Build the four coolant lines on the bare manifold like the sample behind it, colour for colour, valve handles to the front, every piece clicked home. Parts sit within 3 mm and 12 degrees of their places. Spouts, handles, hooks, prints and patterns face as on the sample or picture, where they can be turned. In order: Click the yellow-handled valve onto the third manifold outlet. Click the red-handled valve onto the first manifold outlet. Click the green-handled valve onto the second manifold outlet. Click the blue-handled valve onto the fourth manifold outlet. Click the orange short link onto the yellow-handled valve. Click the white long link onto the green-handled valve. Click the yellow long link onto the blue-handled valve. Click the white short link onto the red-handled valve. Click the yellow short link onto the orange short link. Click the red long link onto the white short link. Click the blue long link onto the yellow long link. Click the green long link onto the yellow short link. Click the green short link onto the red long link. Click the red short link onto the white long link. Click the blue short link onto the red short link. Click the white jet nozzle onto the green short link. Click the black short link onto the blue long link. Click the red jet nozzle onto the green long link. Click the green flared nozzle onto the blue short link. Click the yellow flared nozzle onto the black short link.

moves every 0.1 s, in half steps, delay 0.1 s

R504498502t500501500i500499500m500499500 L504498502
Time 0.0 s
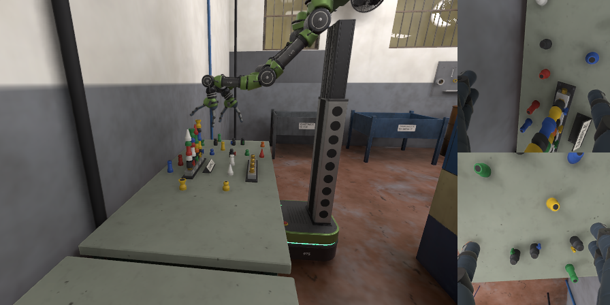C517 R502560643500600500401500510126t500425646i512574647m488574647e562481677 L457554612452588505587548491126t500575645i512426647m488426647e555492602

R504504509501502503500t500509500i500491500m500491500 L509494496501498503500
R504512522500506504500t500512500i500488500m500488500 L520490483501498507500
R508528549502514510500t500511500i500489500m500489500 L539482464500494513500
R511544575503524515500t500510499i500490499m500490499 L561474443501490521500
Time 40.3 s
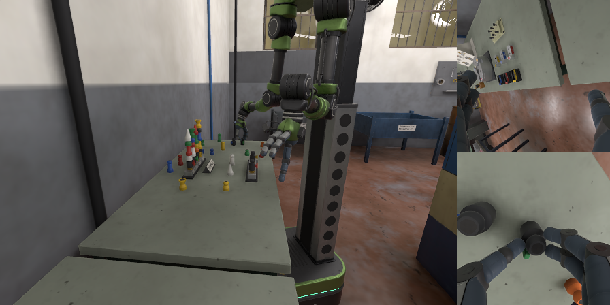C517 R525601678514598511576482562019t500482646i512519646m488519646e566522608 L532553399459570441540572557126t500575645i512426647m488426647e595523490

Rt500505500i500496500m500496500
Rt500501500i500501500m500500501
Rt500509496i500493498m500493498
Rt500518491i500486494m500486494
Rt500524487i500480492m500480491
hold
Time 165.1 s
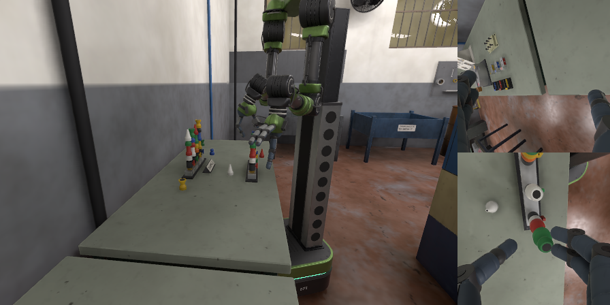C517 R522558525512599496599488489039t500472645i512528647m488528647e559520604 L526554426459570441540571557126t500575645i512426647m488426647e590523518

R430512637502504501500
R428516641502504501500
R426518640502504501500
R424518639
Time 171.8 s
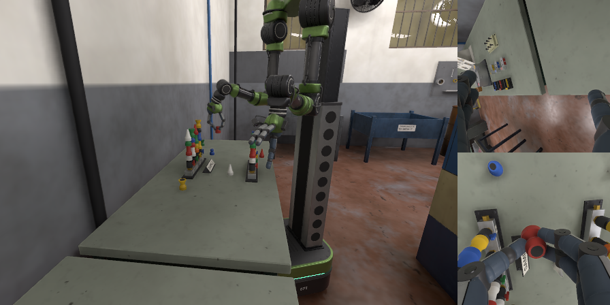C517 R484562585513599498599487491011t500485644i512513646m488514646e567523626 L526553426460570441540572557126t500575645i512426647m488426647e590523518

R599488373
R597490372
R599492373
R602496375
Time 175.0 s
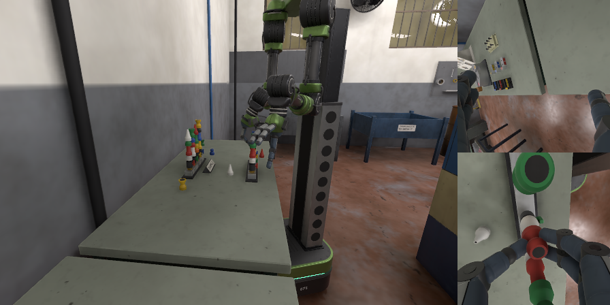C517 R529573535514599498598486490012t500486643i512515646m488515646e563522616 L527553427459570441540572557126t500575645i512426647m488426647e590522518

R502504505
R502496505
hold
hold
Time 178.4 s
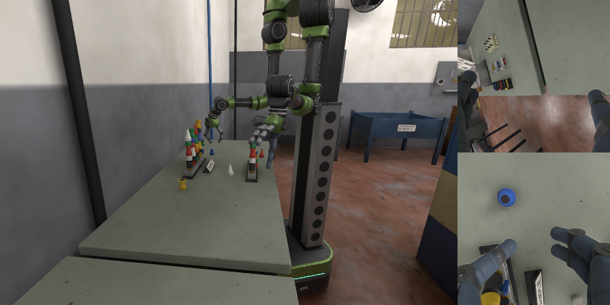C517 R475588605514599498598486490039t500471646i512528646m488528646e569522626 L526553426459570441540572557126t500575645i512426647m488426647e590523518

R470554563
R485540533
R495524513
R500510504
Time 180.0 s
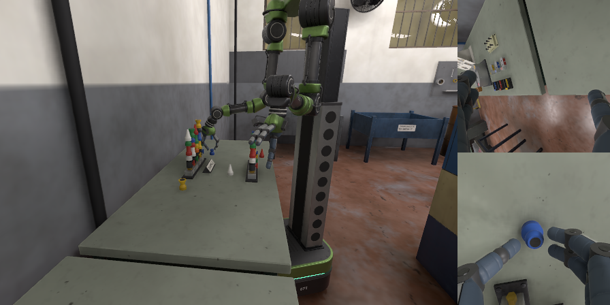C517 R470603615514599499598486490030t500476645i512524646m488524646e562523625 L526553426460570441540572557126t500575645i512426647m488426647e590523518

Rt500505500i500496500m500496500
Rt500505500i500496500m500496500
Rt500505500i500496500m500496500
Rt500505500i500496500m500496500
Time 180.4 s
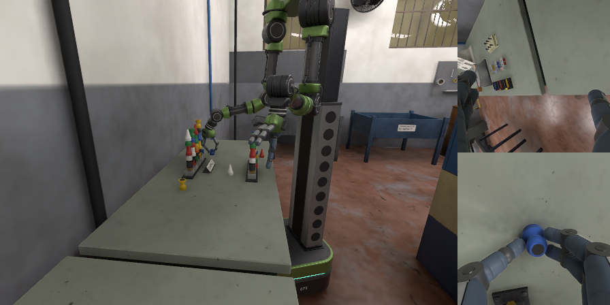C517 R470606615514599499598486490020t500482646i512519646m488519646e561522625 L526553426460570441540572557126t500575645i512426647m488426647e590523518

Rt500505500i500496500m500496500
Rt500500499i500501500m500496500
Rt500505498i500496499m500497499
Rt500515493i500489496m500490496
Rt500523489i500482493m500485493
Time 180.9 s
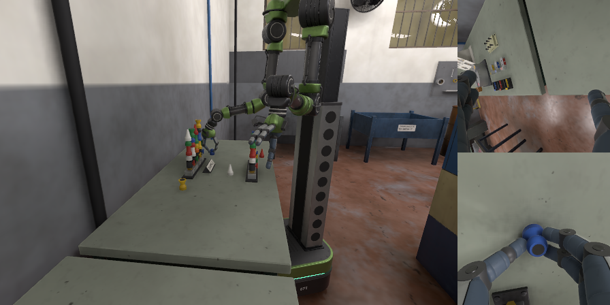C517 R470606615514599499598486490016t500484645i512518647m488516647e561522625 L526554426460570441540572557126t500575645i512426647m488426647e590523518

Rt500517492i500486495m500488495
hold
hold
R502484501i500486495m500487495
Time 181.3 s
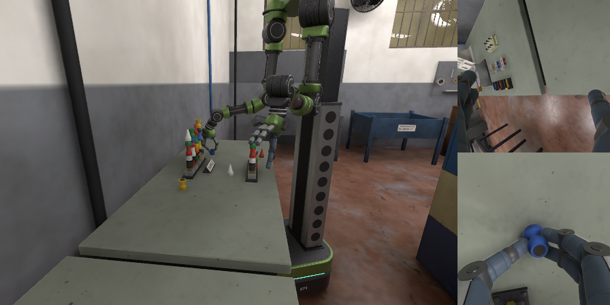C517 R470606615514599499598486490012t500487644i512517646m488516646e561522625 L526553426460570441540572557126t500575645i512426647m488426647e590523518

R505464496t500516493
R515438479
R530418455498498499500t500517492i500485494m500486494
R548408428498496499500
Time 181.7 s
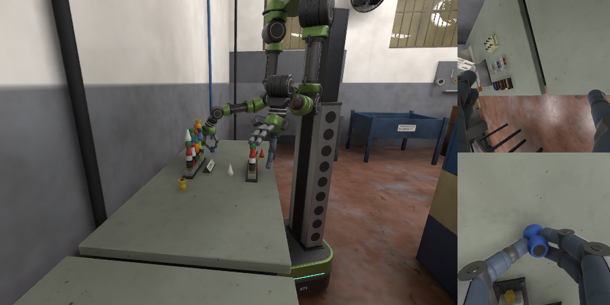C517 R471600614514599499598486490012t500487644i512517646m488516646e563523625 L526553426460570441540572557126t500575645i512426647m488426647e590523518

R564408407t500520490i500483493m500484493
R573414393500496500500t500522489i500481493m500482493
R576422386498496499500
R578428383498494499500i500481492
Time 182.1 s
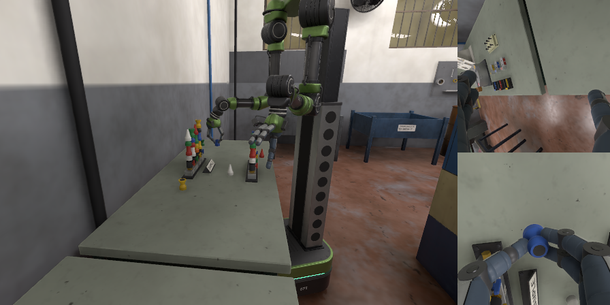C517 R481585598514599499599486492011t500487644i512516646m488515646e571522627 L526553426460570441540572557126t500575645i512426647m488426647e590523518

R579432381498494499500m500482492
R582436380498494499500
R583438378498494499500
R584442377
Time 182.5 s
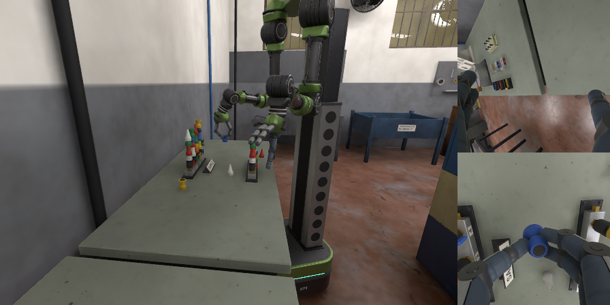C517 R494574579513599499599487495011t500487644i512516646m488515646e573522630 L526554426460570441540571557126t500575645i512426647m488426647e590523518

R584444375498494499500
R586446376497494496500
R590446377497494496500
R594448382497494496500
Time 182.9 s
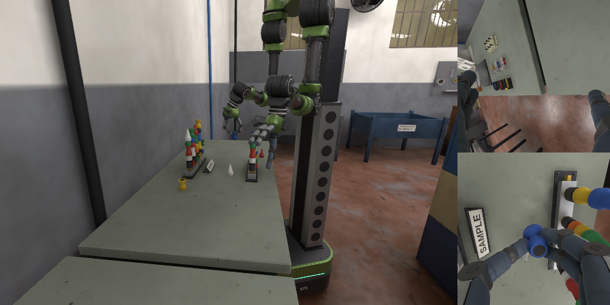C517 R509564556514599499599486499011t500487644i512516646m488515646e567523627 L526554426460570441540571557126t500575645i512426647m488426647e590523518

R596454387498494499500
R591466401498494499500
R580484418
R558504444
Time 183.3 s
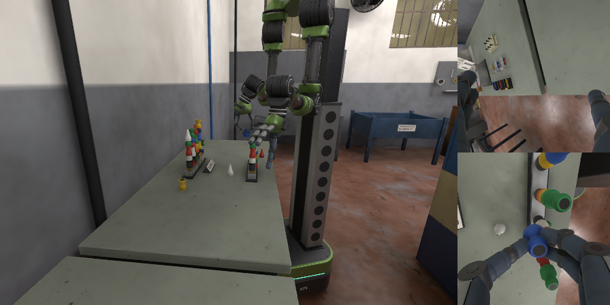C517 R524558539514599499599486502011t500487644i512516646m488515646e563522618 L526554426460570441540571557126t500575645i512426647m488426647e590523518

R534520468
R515520488498498499500
hold
R504504502
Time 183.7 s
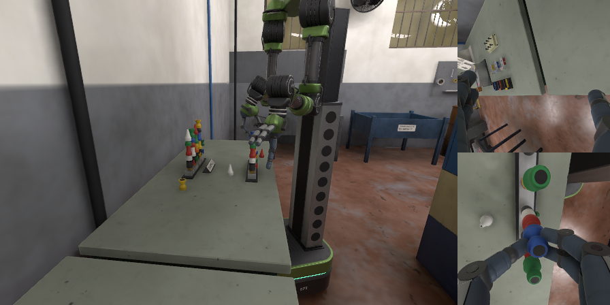C517 R528560535514599499599486503011t500487644i512516646m488515646e563522616 L526554426460570441540571557126t500575645i512426647m488426647e590523518

hold
hold
hold
R503506504
R503514504502500501500
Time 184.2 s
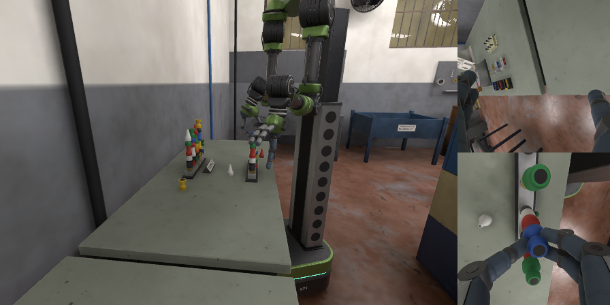C517 R528561535514599498599486503011t500487644i512516646m488515646e563522617 L526554426460570441540571557126t500575645i512426647m488426647e590523518

R503524504
R503530504
R501534503
R501534503
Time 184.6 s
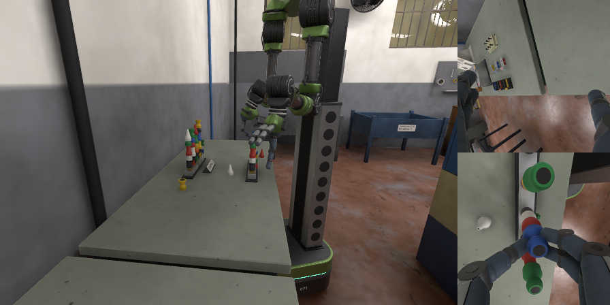C517 R528565535514599499599486503011t500487644i512516646m488515646e563522617 L526554426460570441540571557126t500575645i512426647m488426647e590523518

R502532501
R501534503t500521490m500481492
R501536503t500522489i500481493m500482493
R500532504
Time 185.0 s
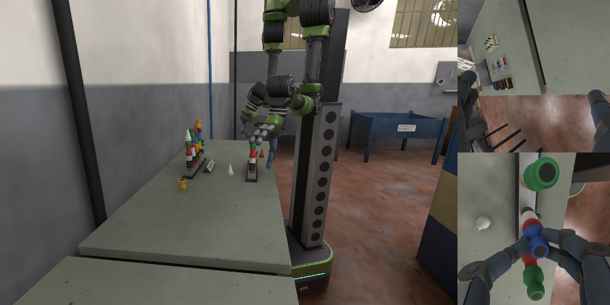C517 R528567534514599498599486503012t500488644i512517645m488516645e563522617 L527553426459570441540572557126t500575645i512426647m488426647e590522518

R502522505
R502510505
R502500505t500516493i500482494m500483494
R502494505t500512495i500485495m500486495
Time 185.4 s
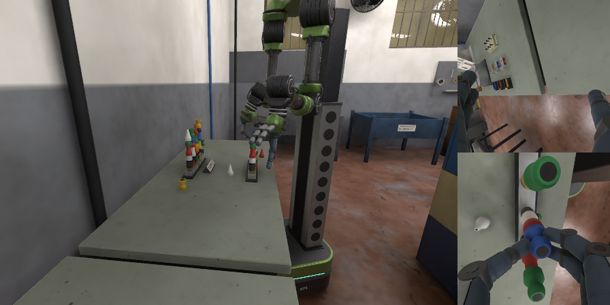C517 R528567534515599499599485503013t500489643i512520647m488518646e563522617 L526554426459570441540572557126t500575645i512426647m488426647e590523518

R502492505
Rt500514494i500484495m500485495
hold
Rt500516492i500484494m500485494
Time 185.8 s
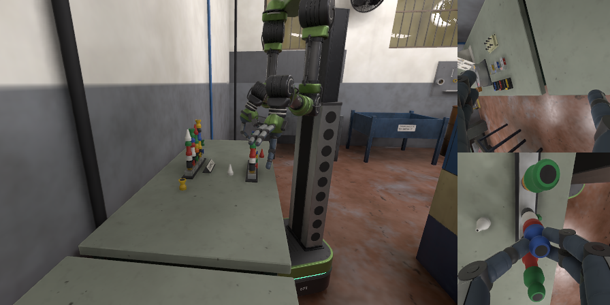C517 R528567535514599499599486503012t500489643i512518647m488517646e563522617 L526554426460570441540571557126t500575645i512426647m488426647e590523518

hold
Rt500518491i500483493m500484493
R502496501t500509496i500491497m500492497
R502498501t500499500i500499500m500500501
R502500501t500498500i500502500m500502500
Rt500497500i500503500m500503500
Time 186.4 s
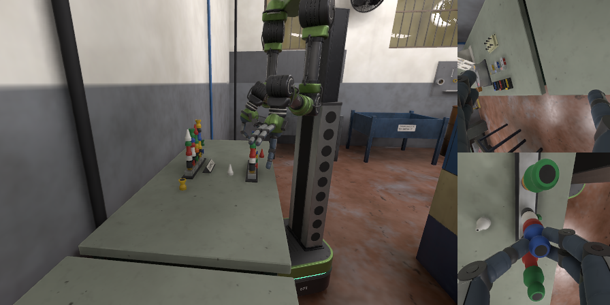C517 R528566535514599499599486503014t500487644i512519647m488518647e563522617 L526553426460570441540571557126t500575645i512426647m488426647e590523518

Rt500497500i500504499m500504499
Rt500490501i500508500m500508500
R501492503t500487502i500509500m500509500
R501474503t500489501i500506500m500506500
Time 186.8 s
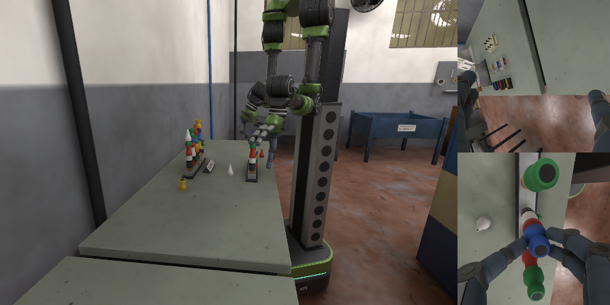C517 R528567535514599499599486503026t500481644i512524647m488523647e563522617 L526554426460570441540571557126t500575645i512426647m488426647e590523518

R496456503t500493501i500502500
R486444502
R463454501
R435478500501498498500t500499500
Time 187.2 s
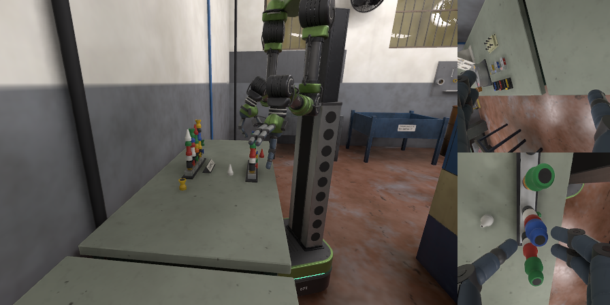C517 R527560534514599499599486503039t500472646i512528647m488528647e563522616 L526554426460570441540571557126t500575645i512426647m488426647e590523518

R411514499
R397552494
R400584489501500498500
R414614483
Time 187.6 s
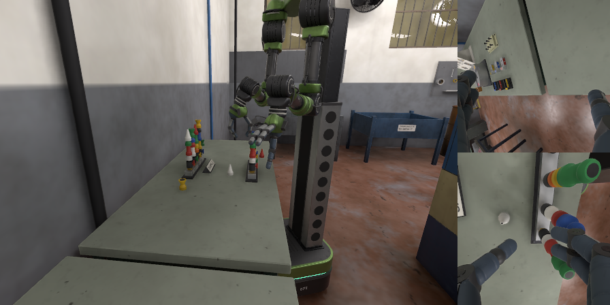C517 R512563533515599500599485504040t500471646i512528647m488528647e559521611 L526554426460570441540571557126t500575645i512426647m488426647e590523518

R432628479500502500500
R451632482
R471616487
R485588494
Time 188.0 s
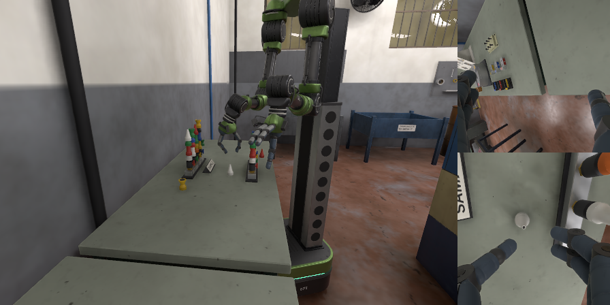C517 R501583530517599501599483503040t500471646i512528647m488528647e554520605 L526554426460570441540571557126t500575645i512426647m488426647e590523518

R495558497
R500530500
hold
hold
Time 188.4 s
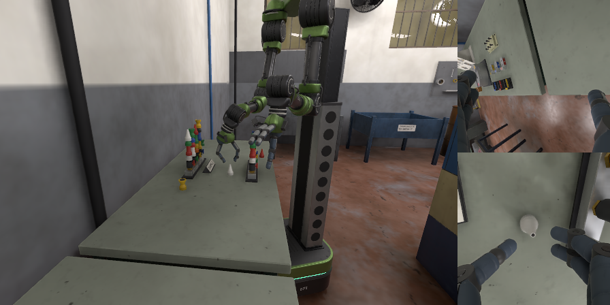C517 R500593529516599500599484503040t500471646i512528647m488528647e552519602 L526554426460570441540571557126t500575645i512426647m488426647e590523518

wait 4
R503498504
hold
hold
R501498503
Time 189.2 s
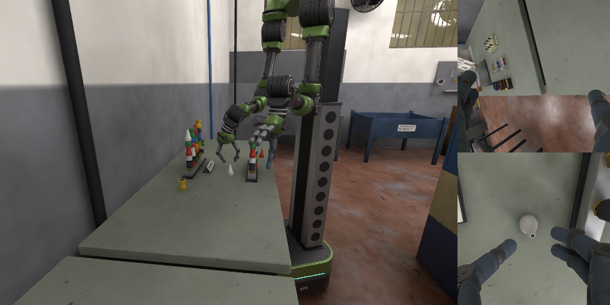C517 R500593529516599500599484503040t500471646i512528647m488528647e552519603 L526554426460570441540571557126t500575645i512426647m488426647e590523518

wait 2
R501520503t500505500i500494500m500495500
R500540504
R500556504t500505500i500494500m500495500
R499560502t500505500i500494500m500495500
